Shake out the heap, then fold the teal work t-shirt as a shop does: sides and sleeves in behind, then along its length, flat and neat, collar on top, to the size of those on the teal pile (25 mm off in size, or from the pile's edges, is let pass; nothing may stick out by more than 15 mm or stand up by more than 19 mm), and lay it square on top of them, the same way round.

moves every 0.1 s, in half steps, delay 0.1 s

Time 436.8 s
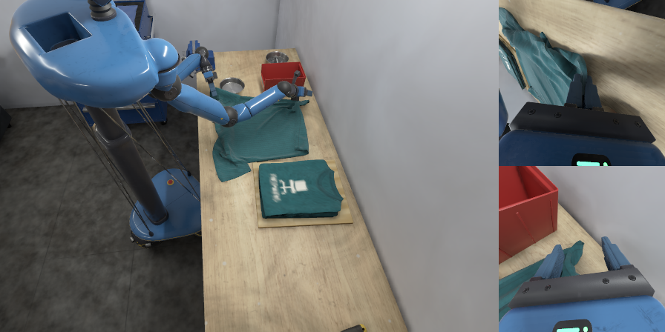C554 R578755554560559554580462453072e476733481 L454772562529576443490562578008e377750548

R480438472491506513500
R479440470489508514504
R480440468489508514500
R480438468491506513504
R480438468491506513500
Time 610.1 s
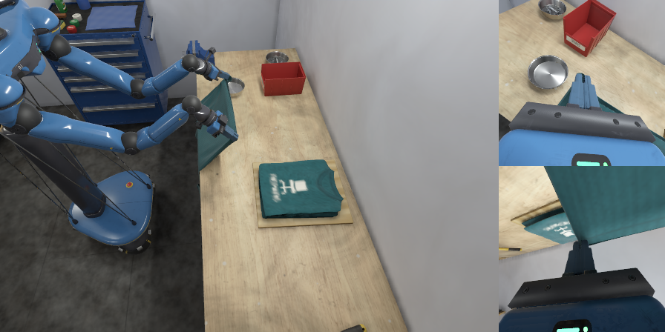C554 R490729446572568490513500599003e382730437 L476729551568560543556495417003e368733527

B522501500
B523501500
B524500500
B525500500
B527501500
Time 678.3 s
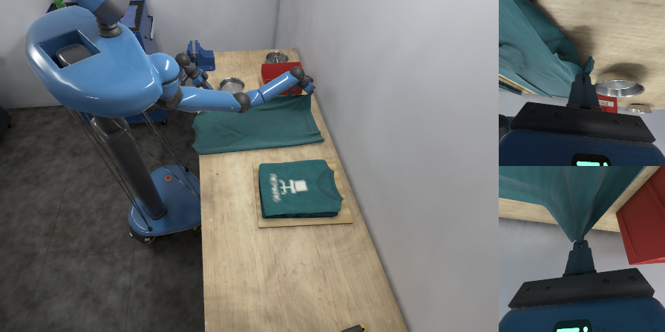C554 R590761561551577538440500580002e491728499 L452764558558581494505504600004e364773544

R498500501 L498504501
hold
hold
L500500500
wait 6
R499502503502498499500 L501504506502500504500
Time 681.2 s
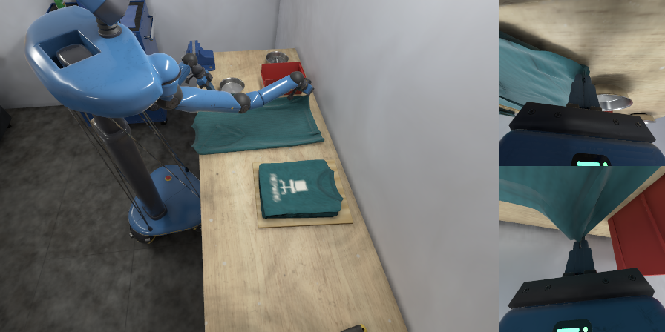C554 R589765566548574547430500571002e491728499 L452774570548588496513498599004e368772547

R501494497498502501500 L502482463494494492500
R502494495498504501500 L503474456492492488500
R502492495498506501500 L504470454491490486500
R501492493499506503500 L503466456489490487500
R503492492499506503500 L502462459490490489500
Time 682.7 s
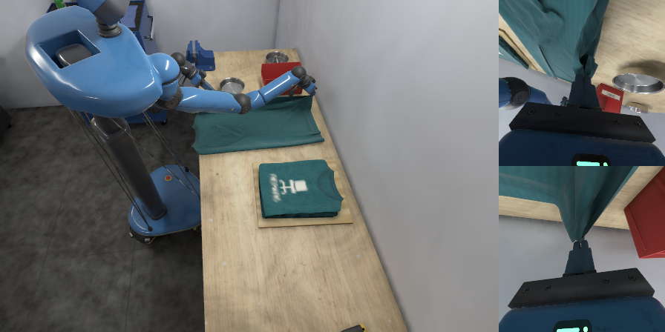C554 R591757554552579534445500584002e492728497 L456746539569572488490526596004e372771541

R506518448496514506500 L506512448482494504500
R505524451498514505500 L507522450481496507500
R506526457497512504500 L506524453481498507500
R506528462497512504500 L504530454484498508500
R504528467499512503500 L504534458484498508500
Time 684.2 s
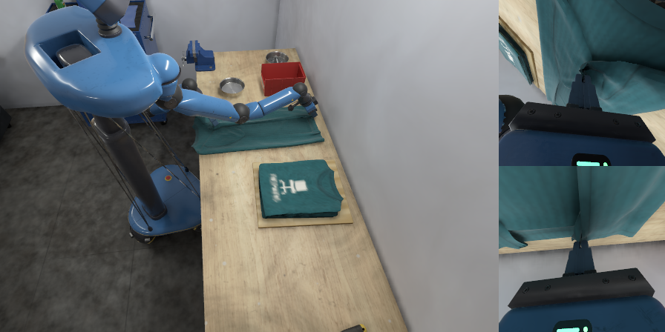C554 R594775530552584515472500596002e490736490 L460771503553575462473558577004e365773536

L500512491
L499504498498500501500
R500500500 L500500500
hold
hold
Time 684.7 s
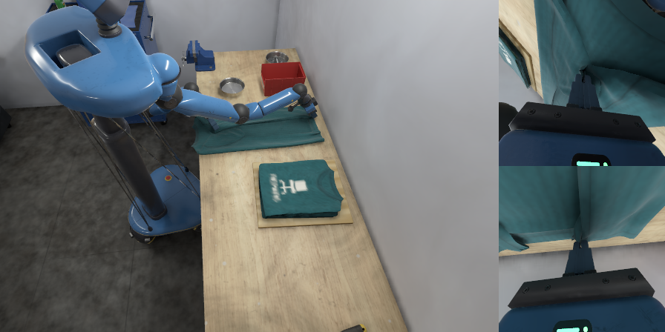C554 R594775529552584514473500596002e490736490 L460775501551576459471560575004e364773535

hold
R500498500500500500526 L500498500500500500524
hold
hold
hold
hold
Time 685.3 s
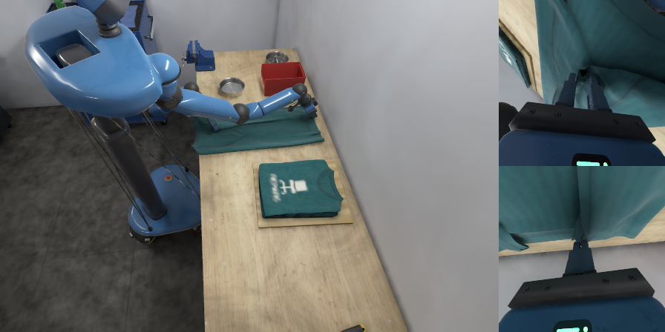C554 R594775529552584514473500596002e490736490 L461775501551576459471560575028e364773535

hold
hold
hold
hold
hold
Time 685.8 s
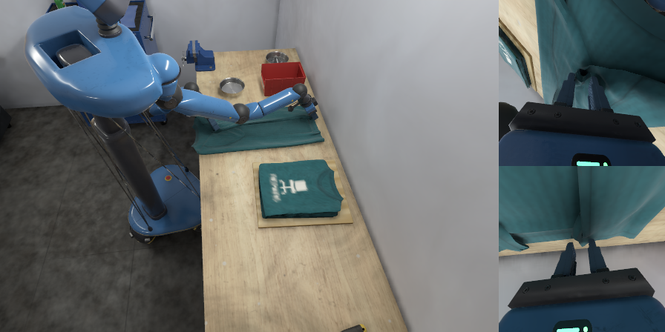C554 R594775529552584514473500596028e490736490 L461775501551576459471560575028e364773535

hold
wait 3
R496484500 L495484504504502498500
R491468500 L490466512509502496500
R488460497 L485456520517504494500
R483458493 L480456528522508491500
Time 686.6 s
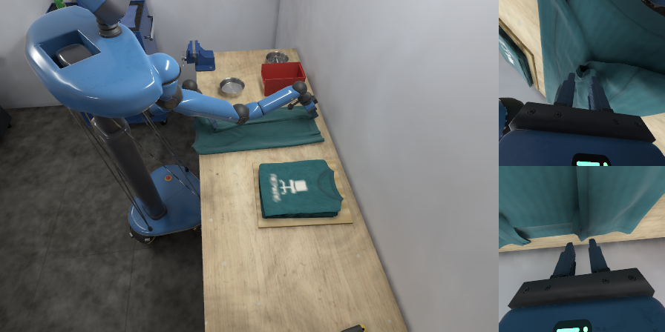C554 R593771529552584514473500596028e490736490 L459770503552576462474557578028e365773535

R480462487499500503500 L478462533529510490500
R480468481500500504500 L477470536531510491500
R478472477500500504500 L479476535531510491500
R475474476 L478482533531512491500
R473476476498502505500 L478488533532512493500
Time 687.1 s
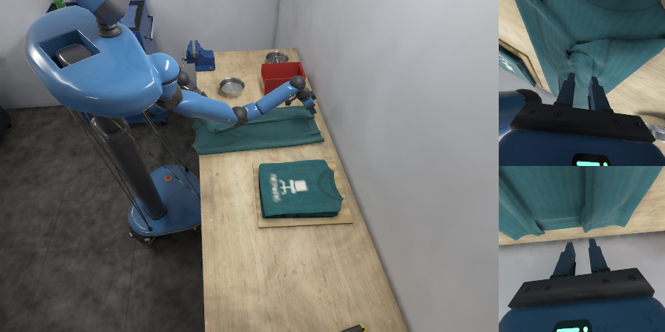C554 R587761525550585514473500596028e488739488 L453761512557580479486535593028e367773535

R468476476 L478492533532512493500
R465476475498500505500 L479492535532512493500
R463480474498500505500 L480494532531512496500
R470484479498500505500 L485496525525510497500
R479490484 L491498518519506498500
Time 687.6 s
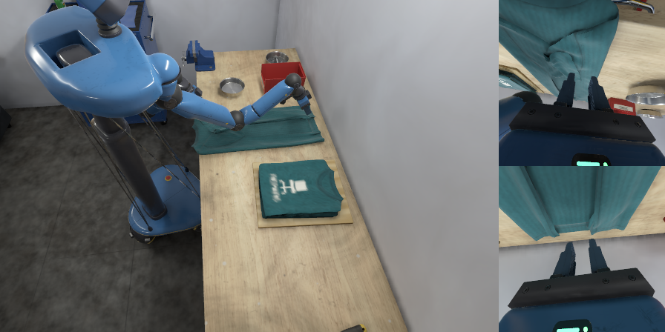C554 R578755518547587513474500596028e486743485 L448759521560580496499507600028e363773535

R488496490 L495500509511504499500
hold
hold
hold
hold
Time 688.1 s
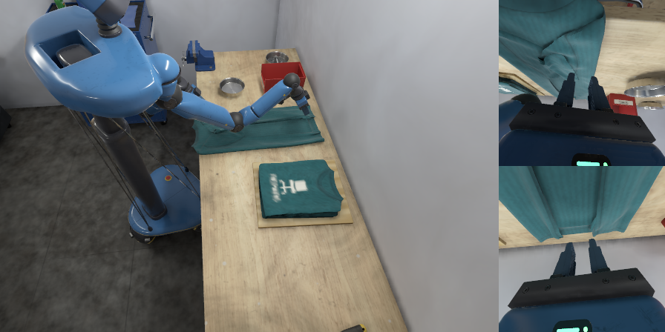C554 R576755516546588512474500596028e485744484 L447759523560580499501500600028e362774535

B500500497
B500500487
B501500474
B501501462
B501501451
B502501441
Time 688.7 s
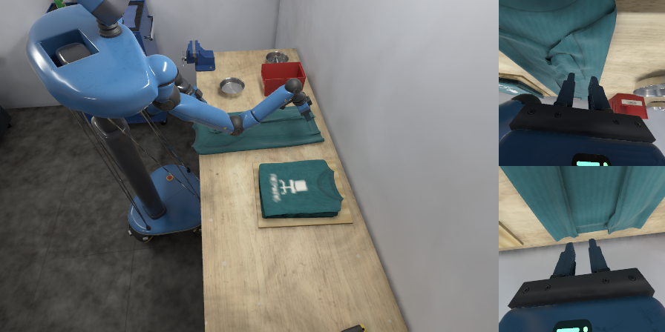C554 R578755497547588508483500598028e484744472 L450759516560580494510500599028e368774536

B502502434
B502502428
B502502426
L498498501 B502502427
B502501429
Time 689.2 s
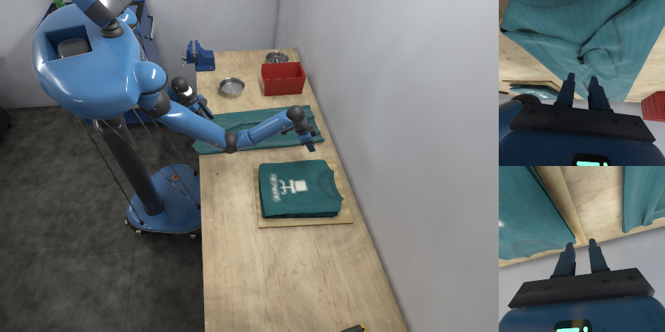C554 R575755449547588497506500600028e479744449 L455759497557580480533500594028e379774536

B502501434
B502501443
B501501454
B501501465
B500501478
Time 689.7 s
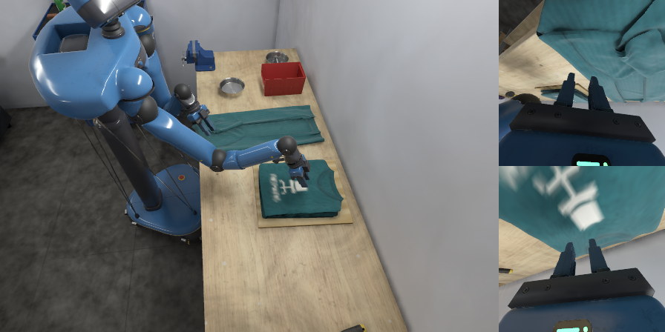C554 R562755404545588486529500596028e468744425 L456759478550580467554500584028e391774534

B500500490
hold
L500500500
hold
hold
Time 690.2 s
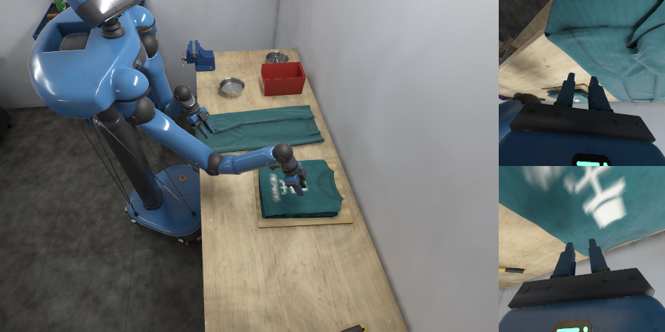C554 R558755396545588484533500594028e465744422 L456759475549580465558500582028e393774533

hold
R500494518499498498500 L503500510500498500497
R503490538498494496500 L505504520500496500500
R507486564500492496500 L510506531501494502500
R507484579499490494500 L513506536501492502500
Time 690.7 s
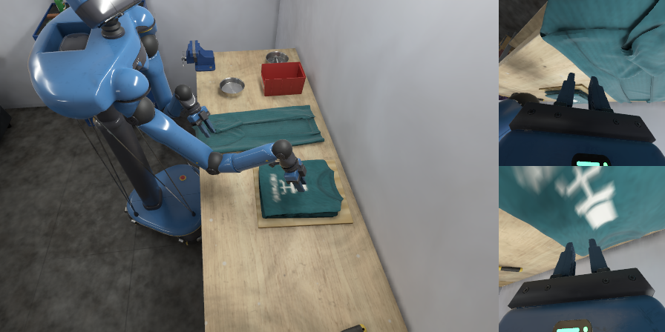C554 R559753402547587485530500595028e465745424 L456760478549580466556500583028e392774534

R510486584497488495500 L512508539501490502500
R512488583499488494500 L511510537501490502483
R513490585499490494500 L511510532503492501500
R513494582499490494500 L510510531503492501496
R516496583499488494500 L510510529501492502500
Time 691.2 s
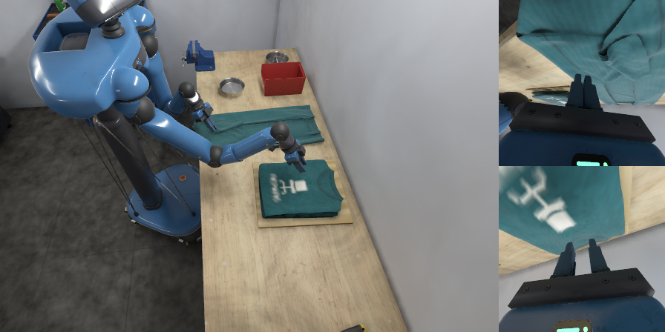C554 R562750425553584489520500598028e465746434 L460762488551581471549500587004e390774538

R519500584500486496497 L508510525501492502500
R519502584499486498500 L507510523501494502500
R521504585499486498500 L507512523501494502495
R521508585501486497500 L507512523501494502500
R523510584501486497500 L505512520501496502500
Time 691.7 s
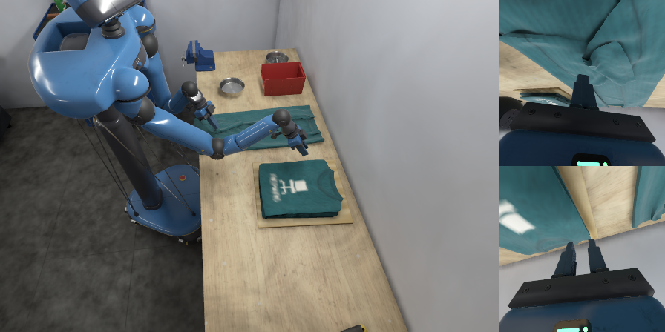C554 R567751448557582495508500600025e466745444 L462765495551583475543500590000e387775541

R526510581501486497500 L506512517501496502500
R527512578501486497500 L505514515503494501500
R530516575500488496500 L504518509504494503500
R532518571500488496500 L504520505502496504500
R537528567500486496500 L504522503502496504500
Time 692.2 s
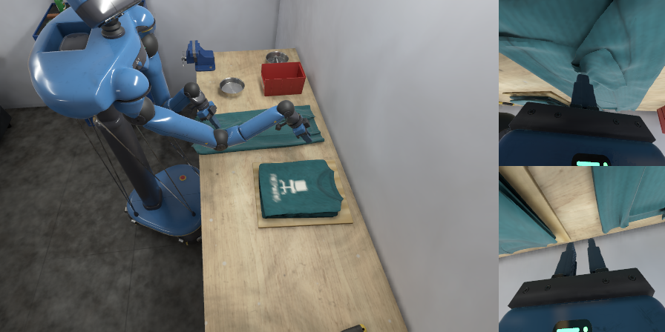C554 R575755470559581502496500600025e469741452 L464770498550584479539500592000e385775542

R539536561502486495500 L502526504502496504500
R532536547502490495500 L501524502
R522528532501494497500 L500518500501500502500
R511514514 L500510500501500502500
L500502500
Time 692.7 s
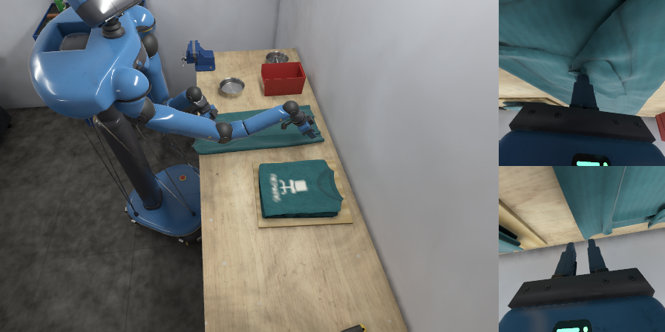C554 R583763484561579508486500599025e472735458 L464776499548586481537500593000e383775544

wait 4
R500500500
hold
R500500500
hold
hold
hold
L498502501
hold
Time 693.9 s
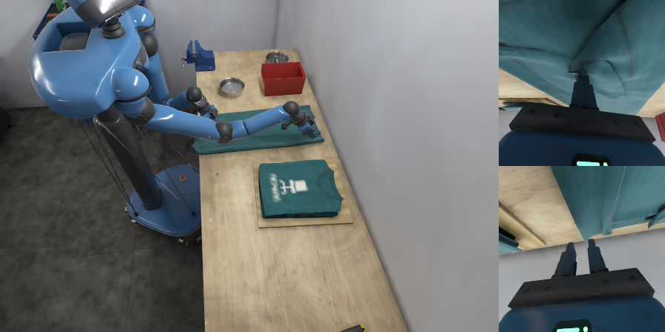C554 R583763483561579508486500599025e472734458 L464776499548586481537500593000e383775544

L500502500
L500502500
L500502500
hold
hold
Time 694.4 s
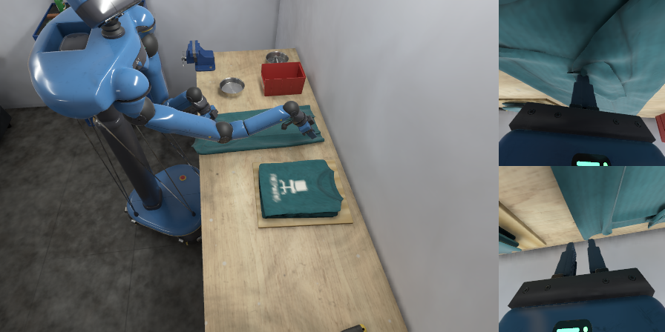C554 R583763483561579508486500599025e472734458 L464776499548586481537500593000e383775544

hold
L500502500
L500506500
L500508500
L500508500
hold
L500500500
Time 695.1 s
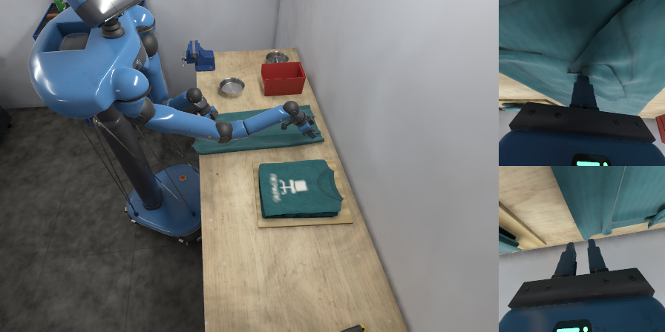C554 R583763483561579508486500599025e472734458 L464777499548585481537500593000e382775545

hold
hold
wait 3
L500496500
L498470501499500498500
L501444506498500496510
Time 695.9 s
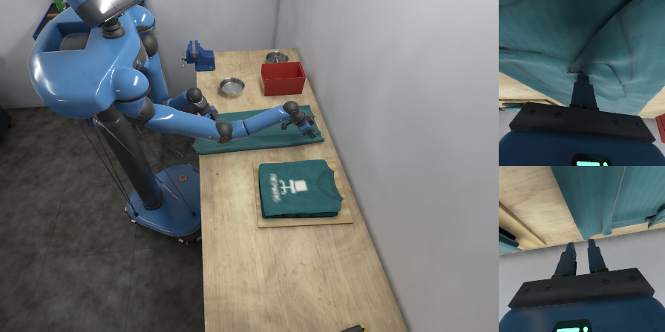C554 R583763483561579508486500599025e472734458 L464777499548586481537500593000e382775544

L509436522497496495500
L517444534497494495500
L512468525498496496500
L504490509
hold
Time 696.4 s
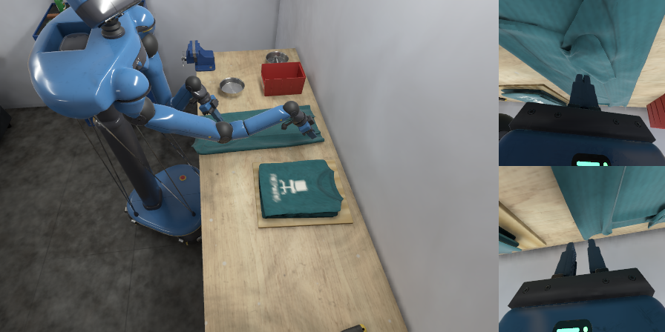C554 R583763483561579508486500599025e472734458 L466763505552583480535500594009e389775541

hold
hold
hold
L514488511499496498500
L529476524499492494504
L545466534497488490500
